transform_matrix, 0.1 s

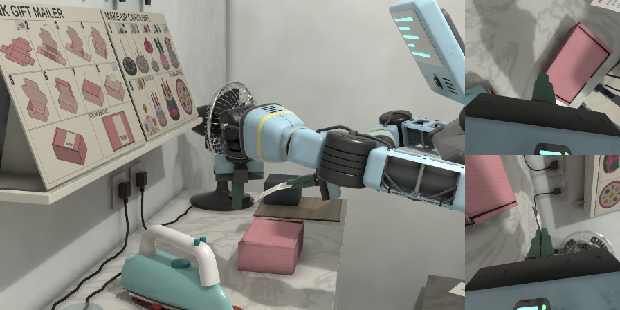R 564 -230 154, 97 -2 -26, 26 0 97, 0. L 670 -17 151, 7 -24 -97, -94 -34 2, 0. Base. Camera 388 1389 558, 20 -96 -20, -98 -21 1
right matrix: 0.019 0.258 0.966 0.564 1.000 -0.004 -0.018 -0.230 -0.001 0.966 -0.258 0.154; gripper: 0.000
left matrix: 0.335 -0.940 0.067 0.670 -0.908 -0.341 -0.242 -0.017 0.250 0.020 -0.968 0.151; gripper: 0.000
base: 0.000 0.000 0.000

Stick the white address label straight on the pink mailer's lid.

right matrix: 0.019 0.258 0.966 0.559 1.000 -0.004 -0.019 -0.168 -0.001 0.966 -0.258 0.148
left matrix: 0.336 -0.939 0.069 0.669 -0.908 -0.343 -0.242 -0.017 0.251 0.019 -0.968 0.151
